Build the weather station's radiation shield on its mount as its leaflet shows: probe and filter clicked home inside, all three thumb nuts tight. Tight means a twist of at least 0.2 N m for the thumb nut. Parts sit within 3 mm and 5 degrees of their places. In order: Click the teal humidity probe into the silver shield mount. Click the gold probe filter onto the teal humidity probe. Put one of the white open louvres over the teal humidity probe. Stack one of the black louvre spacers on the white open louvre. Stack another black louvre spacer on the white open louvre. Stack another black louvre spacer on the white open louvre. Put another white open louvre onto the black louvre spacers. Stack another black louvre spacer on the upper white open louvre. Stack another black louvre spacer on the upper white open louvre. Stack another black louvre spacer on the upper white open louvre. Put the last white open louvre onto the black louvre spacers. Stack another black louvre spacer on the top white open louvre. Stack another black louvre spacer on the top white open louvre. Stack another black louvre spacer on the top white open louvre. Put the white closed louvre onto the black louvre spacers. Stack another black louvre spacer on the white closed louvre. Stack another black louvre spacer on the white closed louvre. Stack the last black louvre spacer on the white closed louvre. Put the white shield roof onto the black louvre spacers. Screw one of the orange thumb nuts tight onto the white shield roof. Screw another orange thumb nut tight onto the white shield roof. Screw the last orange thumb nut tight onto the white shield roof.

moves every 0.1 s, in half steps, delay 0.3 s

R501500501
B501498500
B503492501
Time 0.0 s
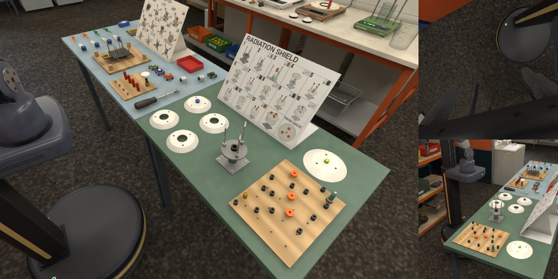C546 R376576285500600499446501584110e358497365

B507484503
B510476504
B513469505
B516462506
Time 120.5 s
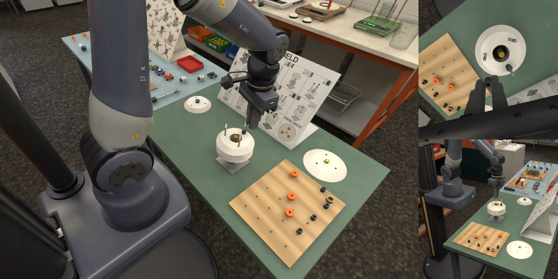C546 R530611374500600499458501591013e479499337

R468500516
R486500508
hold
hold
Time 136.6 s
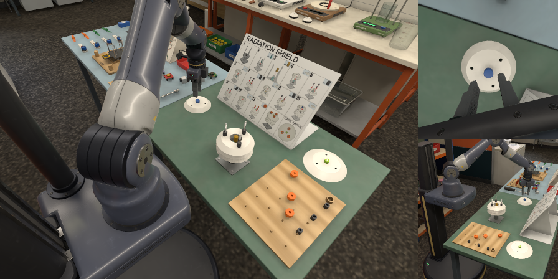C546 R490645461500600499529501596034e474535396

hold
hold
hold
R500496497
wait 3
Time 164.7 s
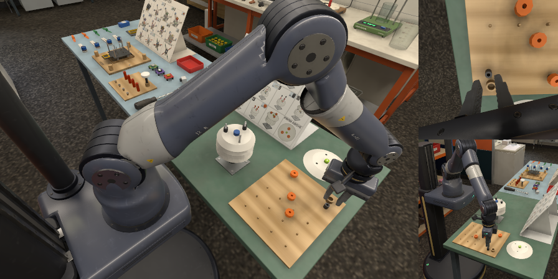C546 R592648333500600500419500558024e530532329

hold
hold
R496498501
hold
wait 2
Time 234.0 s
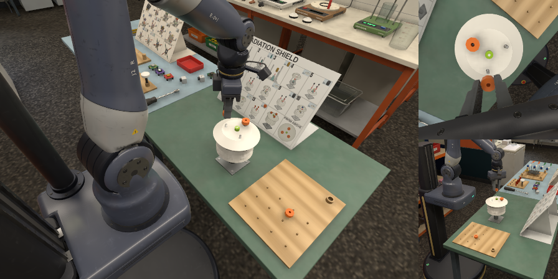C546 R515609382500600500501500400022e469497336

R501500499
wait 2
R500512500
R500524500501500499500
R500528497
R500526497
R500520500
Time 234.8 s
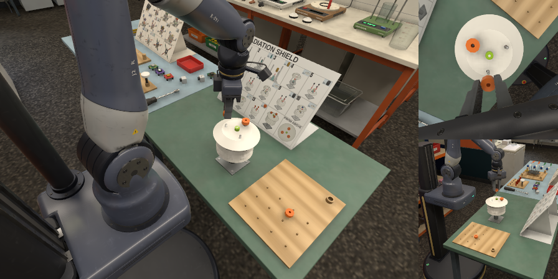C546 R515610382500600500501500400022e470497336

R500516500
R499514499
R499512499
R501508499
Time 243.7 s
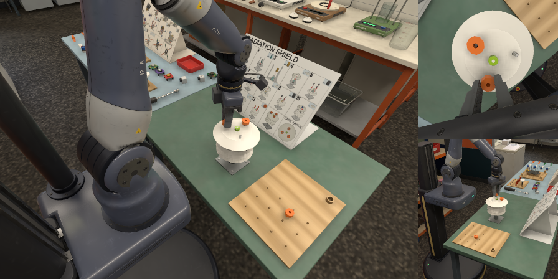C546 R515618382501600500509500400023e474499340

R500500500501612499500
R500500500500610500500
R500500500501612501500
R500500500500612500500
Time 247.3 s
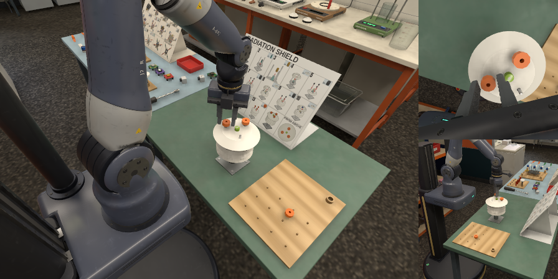C546 R515618382501600500599499490031e474499340

R500498500500388500500
R500498500500390500500
R500500497500392500500
R500500497499392501500
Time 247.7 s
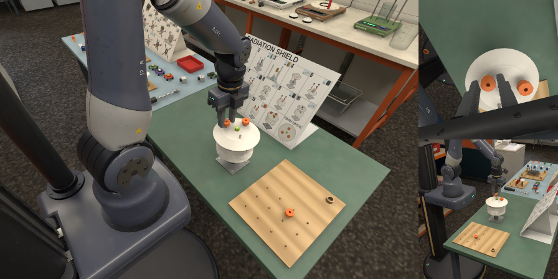C546 R515618382501600500574499567031e474499340

R500500500499388501500
R500500500500390500500
R500500497500388500500
R500498497500392500500
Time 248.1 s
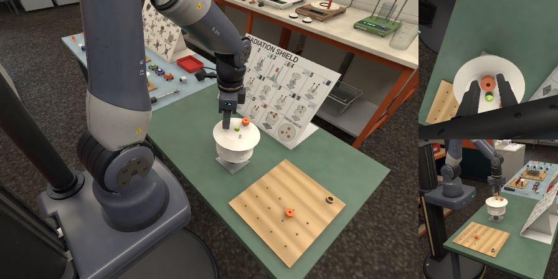C546 R515618382501600500500500600031e474499340

R500498500500388500500
R500500500500388500500
R500500497500388500500
R500500497500390500500
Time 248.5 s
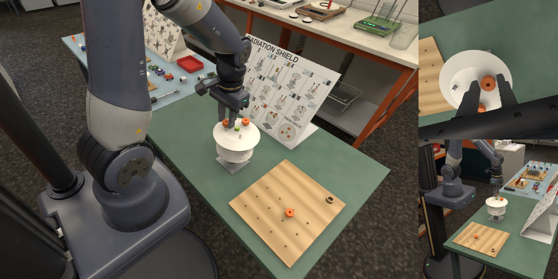C546 R515618382501600501426500568031e474499340

R500498500500390500500
R500498500500390500500
R499500499499390499500
R500500497499390499500
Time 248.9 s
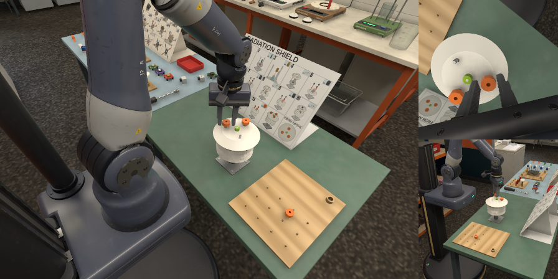C546 R515618382500600501400501490031e474499340

R501500499500388500500
R501500499500390500500
R499500499500392500500
R499498499500400500500
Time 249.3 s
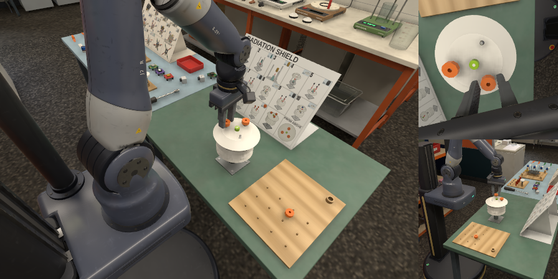C546 R515618382501600500441501420031e474499340

R501498499500440500500
R501498499500480500500
hold
R499500499500500500487
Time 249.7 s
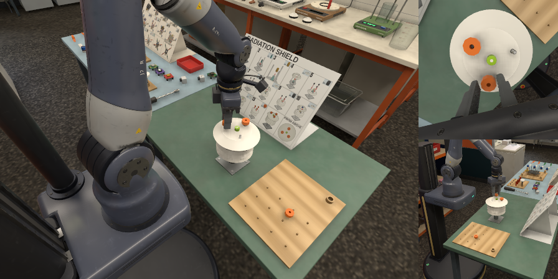C546 R515618382501600501517500401031e474499340

hold
hold
hold
R500500500500512500500
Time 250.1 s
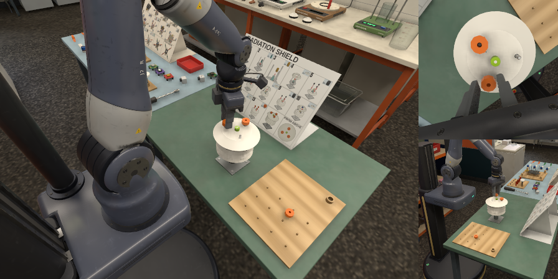C546 R515618382501600501526500403029e474499340

R500500500500552500500
R500500500500590500500
R500500500500606500500
R500500500500610500500
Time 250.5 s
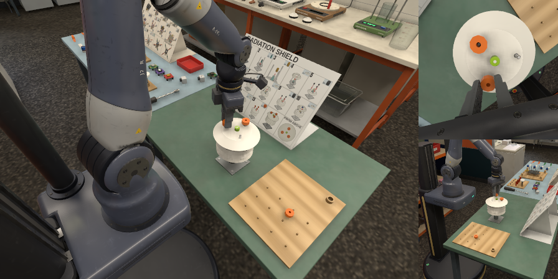C546 R515618382501600500522500402023e474499340

R500500500501612499500
R500500500501610499500
R500500500500610500500
R500500500500612500500
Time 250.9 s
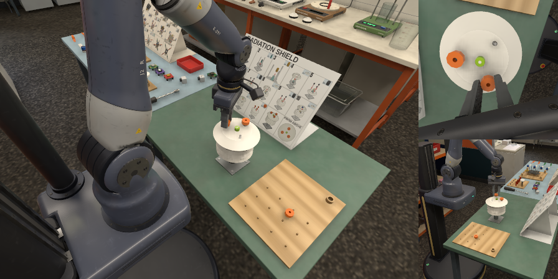C546 R515618382500600500450500414023e474499340

R500500500500608500500
R500500500503608500500
R500500500501610499500
R500500500500610500500
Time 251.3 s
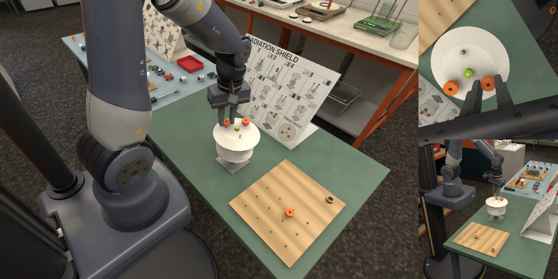C546 R515618382501600500402501480023e474499341

R500500500501610501500
R500500500500612500500
R500500500500612500500
R500500500501612499500
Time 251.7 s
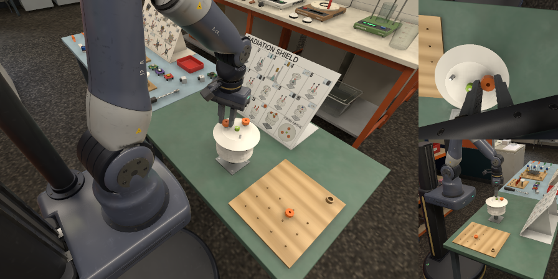C546 R515618382501600500418500558023e474499341

R500500500501610499500
R500500500501608499500
R500500500503612500500
R500500500503610500500
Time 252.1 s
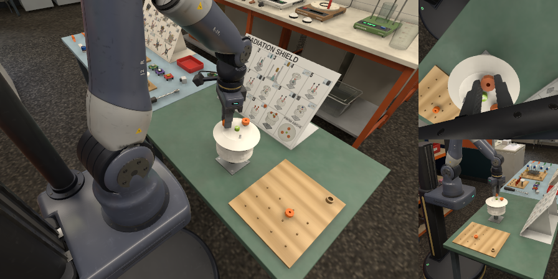C546 R515618382500600500489500599023e474499341

R500500500501610499500
R500500500500612500500
R500500500500610500500
R500500500500612500500
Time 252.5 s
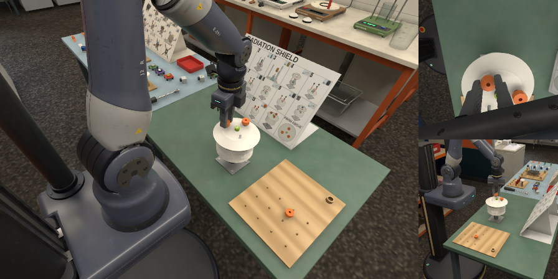C546 R515618382500600501566499576023e474499340

R500500500501610499500
R500500500501602499500
R500500500500560500500
hold
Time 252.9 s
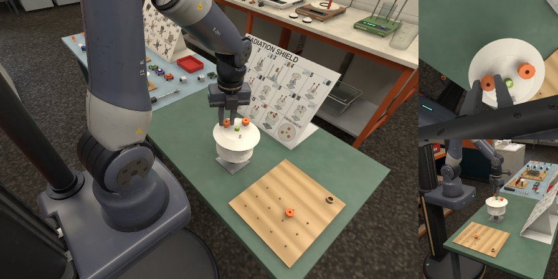C546 R515618382500600500600500502023e474499340

R500500500500502500500
hold
R500500500500500500510
R500500500500500500508
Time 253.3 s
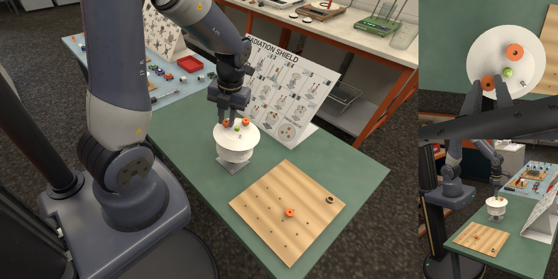C546 R515618382500600501590500455023e474499340

hold
hold
R501498499500488500500
R501498499500448500500
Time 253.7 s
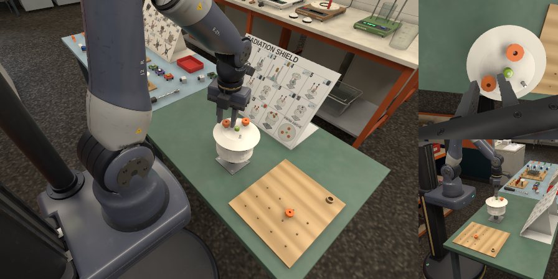C546 R515618382500600501589500455030e474499341

R500500497500410500500
R499500499500392500500
R499500499500388500500
R500498500500388500500
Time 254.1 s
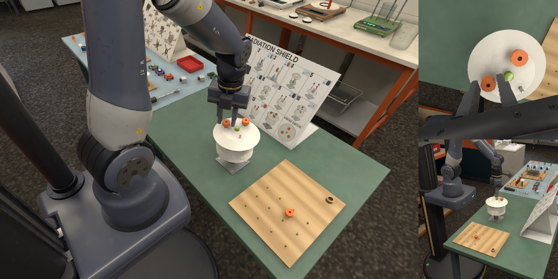C546 R516618382500600501598500480031e474499341

R501498499500392500500
R500500497500390500500
R500500497500388500500
R500500500500388500500
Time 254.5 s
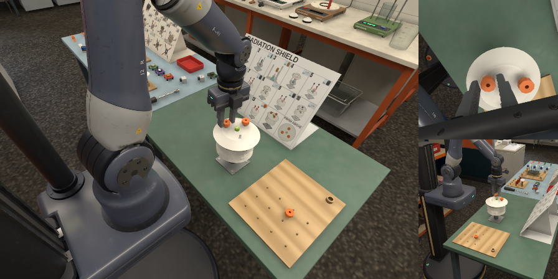C546 R515618382501600501581499559031e474499341

R500500500500390500500
R499500499500388500500
R500498497499388501500
R501498499499390501500
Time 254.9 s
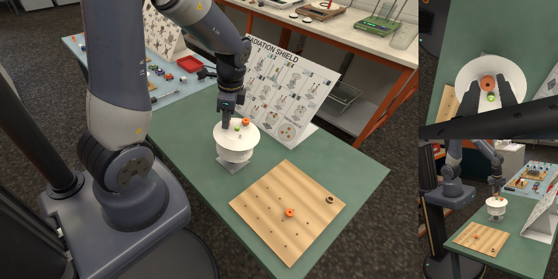C546 R515618382501600501511499599031e474499340

R501500499500388500500
R499500499500390500500
R499500499500390500500
R500500500500390500500
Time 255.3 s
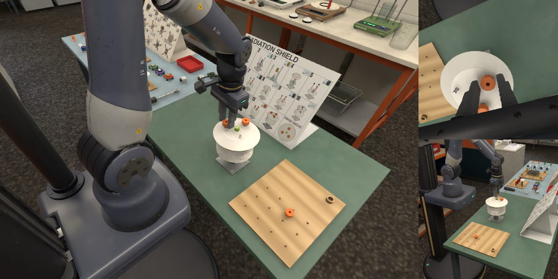C546 R516618382500600500434500575031e474499341

R500500497500390500500
R500498497500388500500
R501498499500388500500
R500500500500388500500
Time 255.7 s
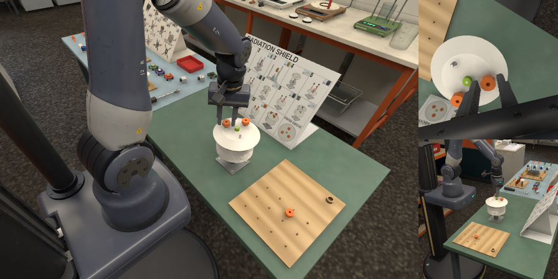C546 R515618382500600500400500501031e474499341

R499500499500388500500
R499500499500390500500
R501498499500388500500
R501498499500390500500
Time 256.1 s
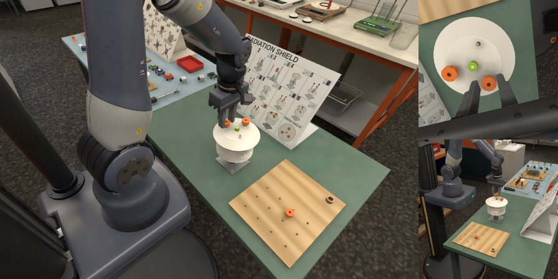C546 R515618382500600500432501427031e474499341

R500500497500402500500
R499500499500440500500
hold
hold
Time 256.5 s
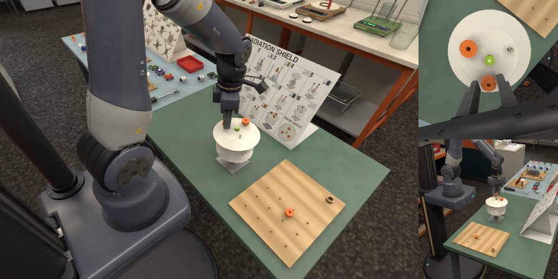C546 R516618382500600500499500400031e474499341

R501500499500500500487
hold
hold
hold
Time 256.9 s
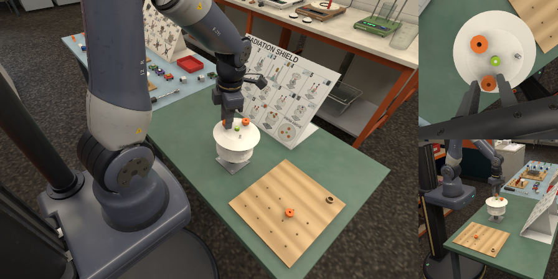C546 R515618382500600500525500403030e474499341

R500498500501510499500
R500498500501552499500
R500498500500592500500
R500498500500606500500
R500498500500610500500
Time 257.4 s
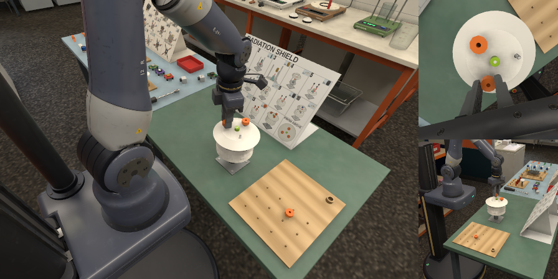C546 R516618382501600500523500403023e474499341

R500498500500610500500
R500498500501612499500
R500498500501610499500
R500500500503612500500
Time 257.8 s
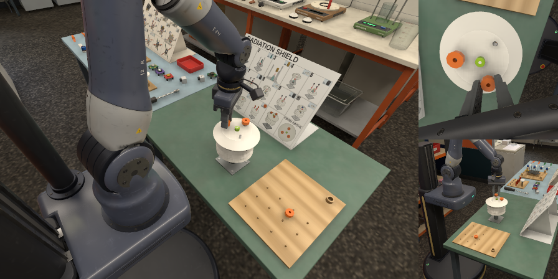C546 R515618382501600500450500413023e474499341

R500500500501610501500
R500500500500612500500
R500500500500612500500
R500500500500612500500
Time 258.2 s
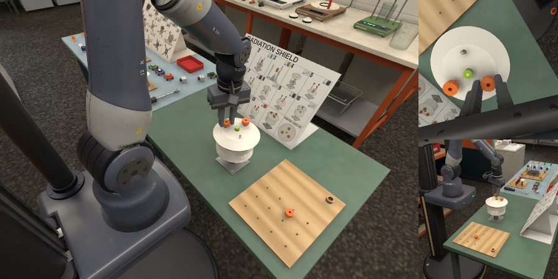C546 R515618382501600500402501478023e474499340

R500500500500610500500
R500500500501612499500
R500500500501612499500
R500500500501608499500
